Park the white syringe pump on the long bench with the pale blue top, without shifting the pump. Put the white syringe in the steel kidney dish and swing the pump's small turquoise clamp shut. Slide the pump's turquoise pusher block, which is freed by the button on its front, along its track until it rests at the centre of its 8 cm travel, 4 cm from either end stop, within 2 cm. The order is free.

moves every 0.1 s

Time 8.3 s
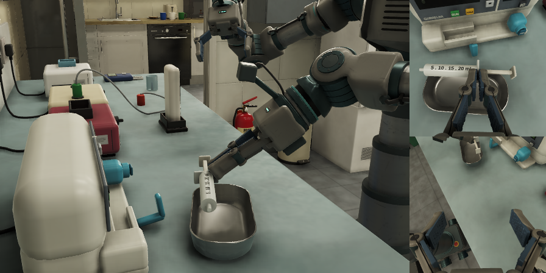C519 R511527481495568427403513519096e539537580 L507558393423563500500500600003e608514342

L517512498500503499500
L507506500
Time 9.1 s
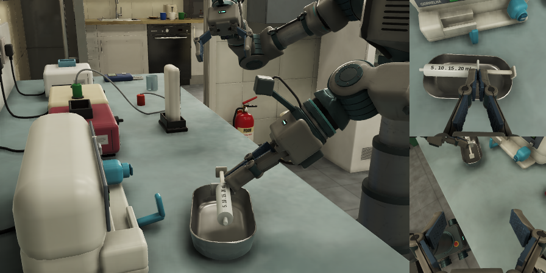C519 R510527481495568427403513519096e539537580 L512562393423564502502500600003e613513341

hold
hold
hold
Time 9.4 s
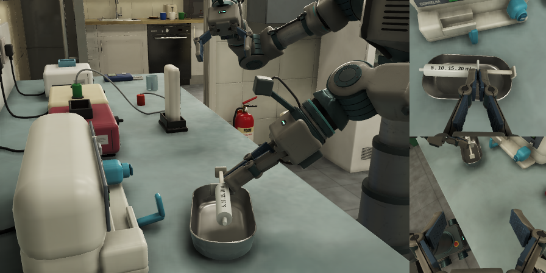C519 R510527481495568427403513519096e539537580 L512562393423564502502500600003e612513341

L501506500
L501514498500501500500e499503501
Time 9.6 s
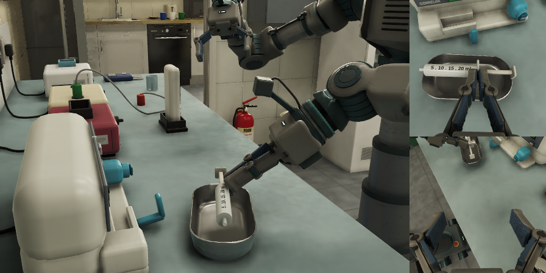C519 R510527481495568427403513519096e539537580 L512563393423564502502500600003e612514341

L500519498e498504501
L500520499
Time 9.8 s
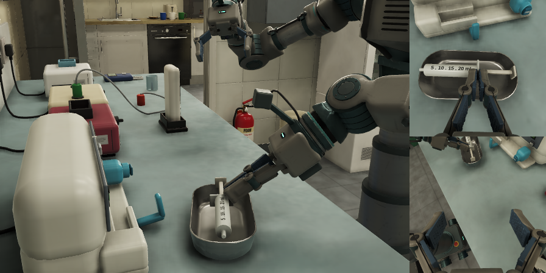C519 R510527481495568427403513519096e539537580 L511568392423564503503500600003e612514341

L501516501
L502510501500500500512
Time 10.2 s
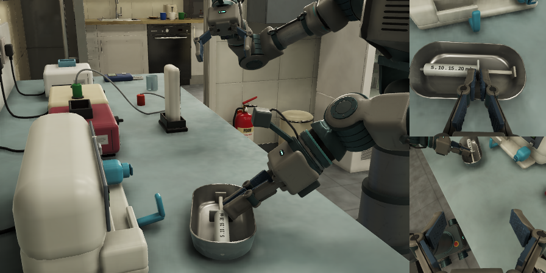C519 R510527481495568427403513519096e539537580 L511573392423564503503500600013e612517342

hold
hold
hold
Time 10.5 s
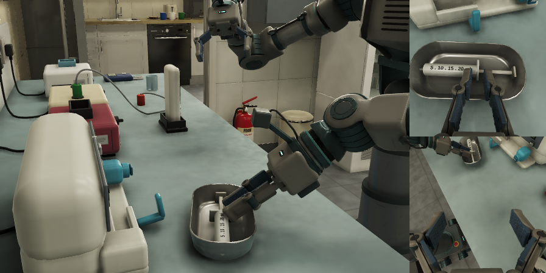C519 R510527481495568427403513519096e539537580 L511573392423564503503500600018e612517342

L501489501
L500480501
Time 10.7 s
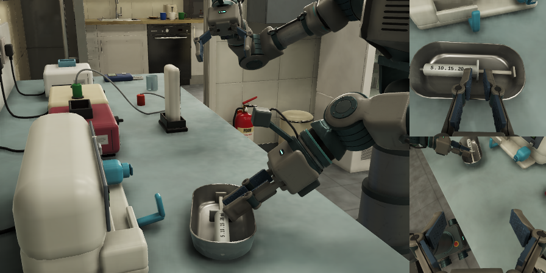C519 R510527481495568427403513519096e539537580 L512572392423564503503500600018e612516342

L492472501499497502500
R500499500 L480469502499493503482
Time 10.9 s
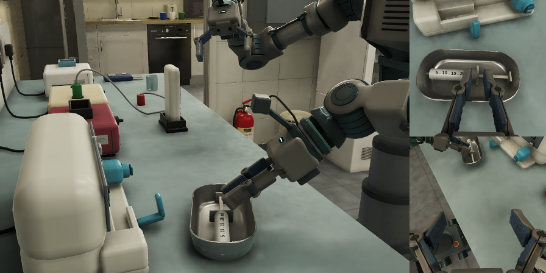C519 R510527481495568427403513519096e539537580 L510566392423563501501500600018e611515341

R497502496500502501500 L465482503499490503500
R492506491499504501500 L454499503499489503500e456522517
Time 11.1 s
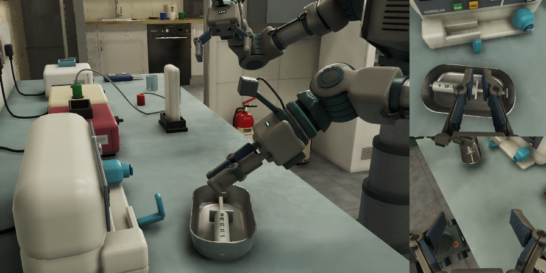C519 R510527480493568427403512520096e539537579 L503562392422562495494501600007e604518343

R484511482498506502500 L457507502499491503500e460520518
R478515473498509503460 L466507500499493502500
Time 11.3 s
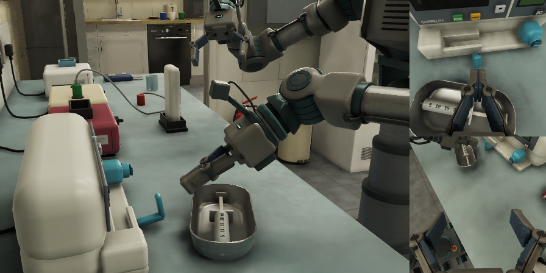C519 R506530476490567426403511524096e538539576 L493564393421560489487501599000e596522347

R476518468498511504460 L474505498
R475519466498512505460 L479503496500498501500
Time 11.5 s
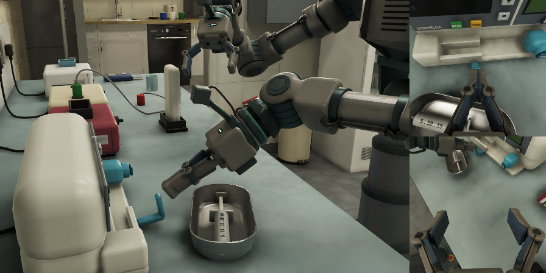C519 R500534469482565426405509531083e537542570 L486565392421560486484502599000e591525350

R474520466498512505460 L482497494
R473521466497512505460 L483495495
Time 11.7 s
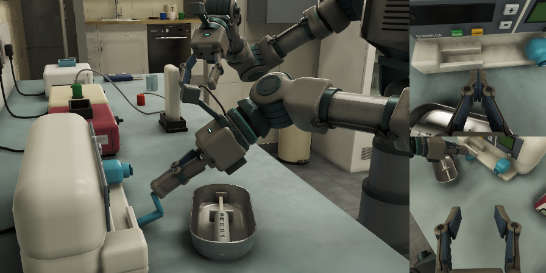C519 R495539461474564427408506539044e536545564 L483564391421559486483501599000e588525351

R472524466497512505480 L479496494
R473525467498512504500 L479498494
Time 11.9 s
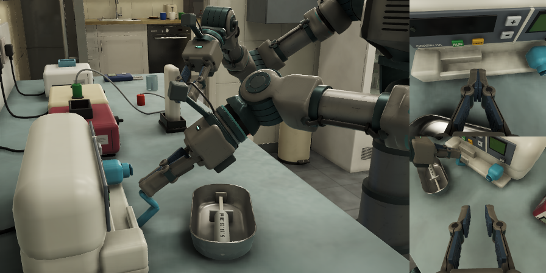C519 R488544453466561429412504547024e536548557 L478563389421559485483502599000e586525352

R475525469498512504500 L484503495
R476525470497511505500 L489507497
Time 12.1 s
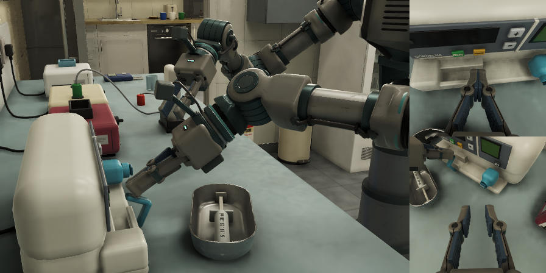C519 R483550446458559431416503554024e537550549 L474562388420559485483501599000e584525354

R477526471497511505500 L493511499
R479524473498510504500 L495513500
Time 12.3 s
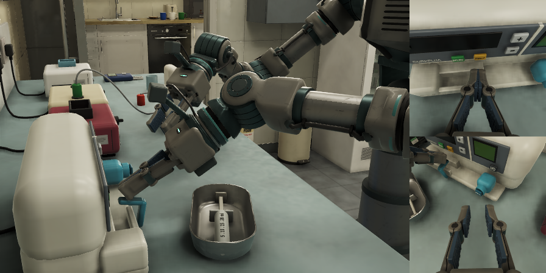C519 R477556440451556434420501560024e539553542 L471563387420558485483502599000e582526355

R485518480499507503500 L498516500e495502504
R490511489499505502500 L499517501e496502503
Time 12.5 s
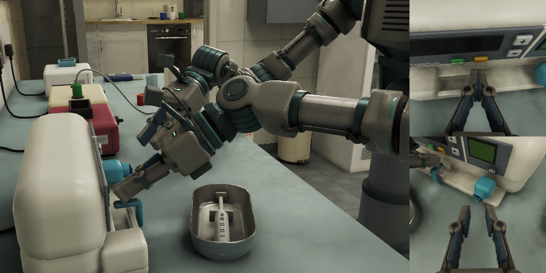C519 R474560434446555436423500564024e540554536 L470564387419557485483501599000e582526355

R495505496 Le498504503
hold
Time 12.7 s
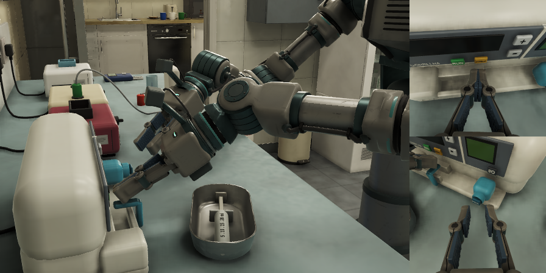C519 R473561433444554437425500566024e540555535 L470564387419556485483502599000e581526355

L501516501
hold
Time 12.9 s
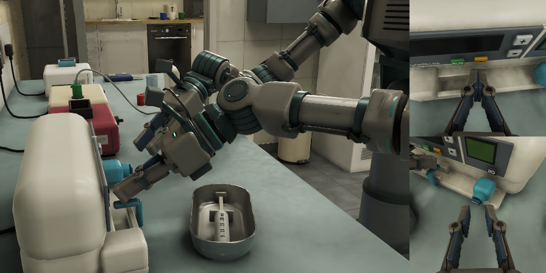C519 R473561433444554437425500566024e540555534 L470564387419556485483502599000e582526355

hold
hold
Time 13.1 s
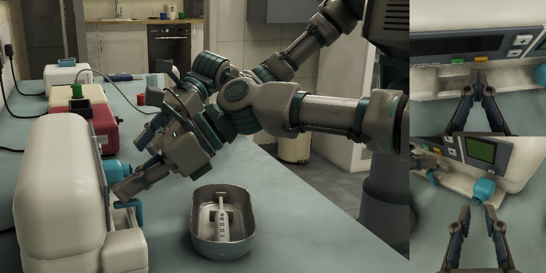C519 R473561433444554437425500566024e540555534 L470564387419556485483502599000e581526355

R497499500
hold
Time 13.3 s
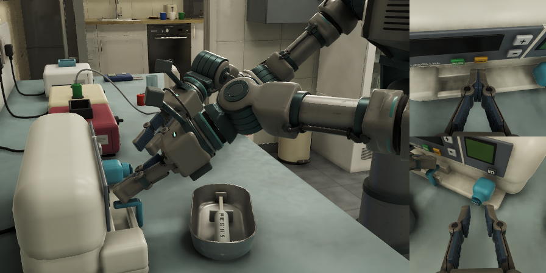C519 R472561433444554437425500566024e540555534 L470564387419556485483502599000e581526355

R498499501
hold
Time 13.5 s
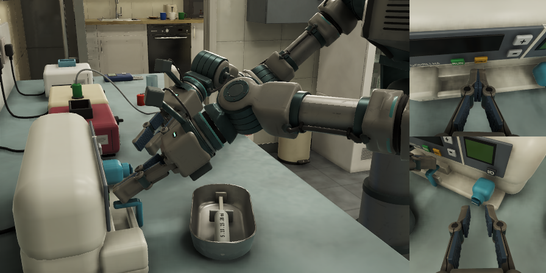C519 R472561433444554437425500566024e540555534 L470564387419556485483502599000e581526355

hold
hold
R496507497
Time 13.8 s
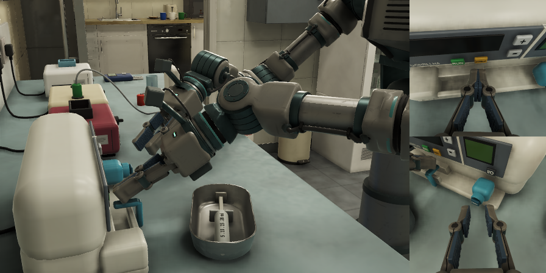C519 R472561434444554437425500566024e540555534 L470564387419556485483502599000e581526355

R494515494
R492520492
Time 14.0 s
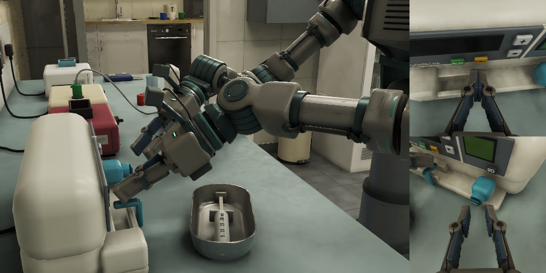C519 R471564432444554437425500566024e540555533 L470564387419556485483502599000e581526355

R490521491
R489514492
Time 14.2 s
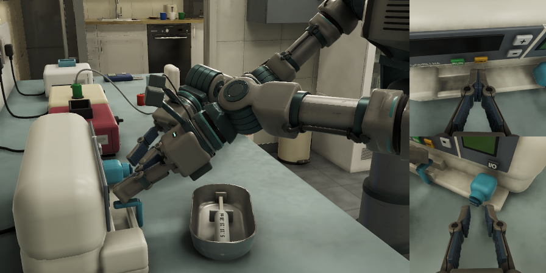C519 R469569430444554437425500566024e541555531 L470564387419556485483502599000e581526355

R489506495
R490502497
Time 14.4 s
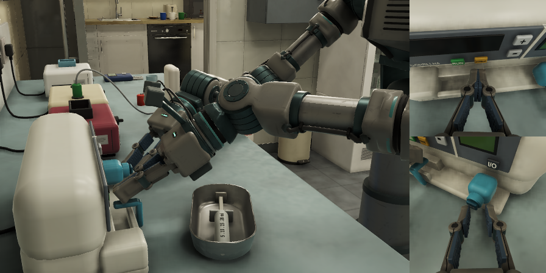C519 R467571429444554437425500566024e540554529 L470564387419556485483502599000e581526355

R491503498
R490504495
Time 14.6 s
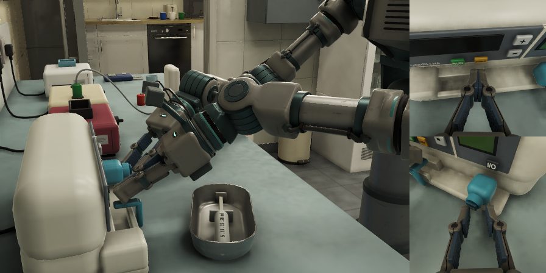C519 R467571429445554436424500566025e540554529 L470564387419556485483502599000e581526355

R491505493
hold
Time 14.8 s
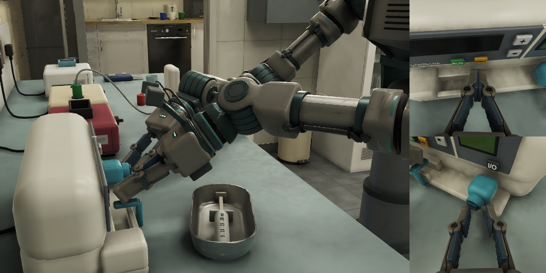C519 R467571428445554436424500565025e540553528 L470564387419556485483502598000e581526356

hold
hold
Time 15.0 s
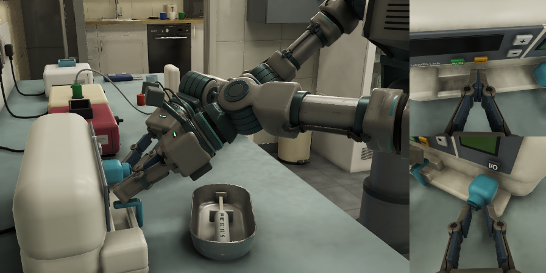C519 R467571428445553436424500565025e540553528 L470564387419556485483502598000e581526356

R492505491
R493505486
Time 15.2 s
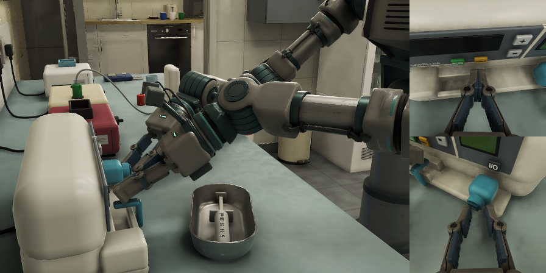C519 R467571428445553436424500565025e540553528 L470564387419556484483502598000e581526356

R495504481
R496504479
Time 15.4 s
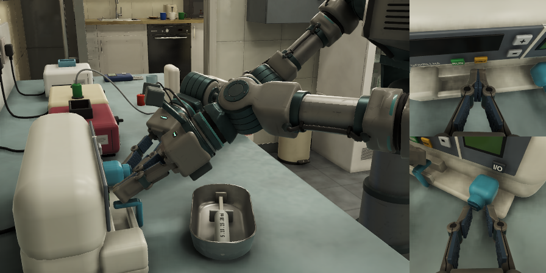C519 R467571426445553436424501565025e540553526 L470564387419556484483502598000e581526356

R496504478
R496504479
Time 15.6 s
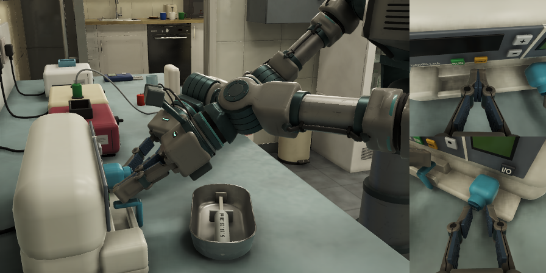C519 R468571423445554436424500566025e540553523 L470564387419556484483502598000e581526356

R495504480500501500497
R495504481
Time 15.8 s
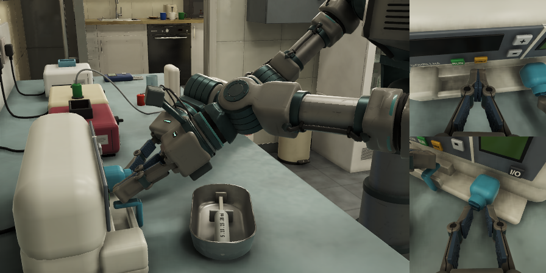C519 R469571420445553436425501566024e541553521 L470564387419556484483502598000e581526356

R493504485501501500500
hold
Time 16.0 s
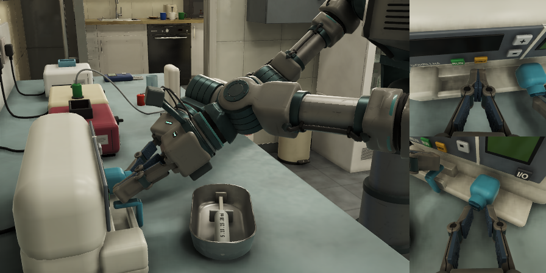C519 R470571418445553436425501566024e541553519 L470564387419556484483502598000e581526356

hold
hold
hold
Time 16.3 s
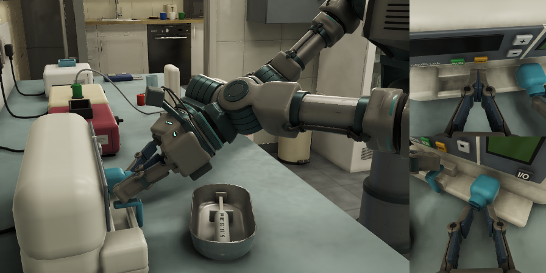C519 R470571418445553436425501566024e541553519 L470564387419556484483502598000e581526356

R495500498501501500508
R499495504 L501515501
